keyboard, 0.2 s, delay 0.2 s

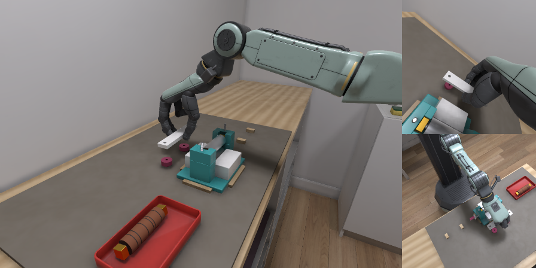R -51 246 555, -1 100 0, -89 -1 45, 23, tips 20 36 148, 30 78 150, 8 78 149, -13 50 70. Camera 334, 1 41 91, 100 -2 0

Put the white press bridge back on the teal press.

> d30 r16 s17 x15
